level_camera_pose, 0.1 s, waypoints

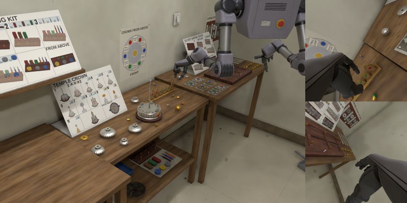R 866 700 2039, 35 92 19, 13 -25 96, 96, tips 15 -12 123, 26 105 124, 5 106 125, -16 106 122, -40 102 103. L 213 760 1896, -28 91 -29, 74 1 -67, 17, tips 15 -24 124, 22 -69 126, 5 -43 74, -11 -40 66, -27 -38 59. Base. Camera 888, 2 45 89, 100 -5 0
R717675760535592519513475596096t500500500i500500500m500500500r500500500l500500500 L553690724472591471574501433017t500500500i500500500m500500500r500500500l500500500 B500500500

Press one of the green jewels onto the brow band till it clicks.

R717675760533592519513476596096 L548701713471584454590509458016t500500501m500501500l500500499
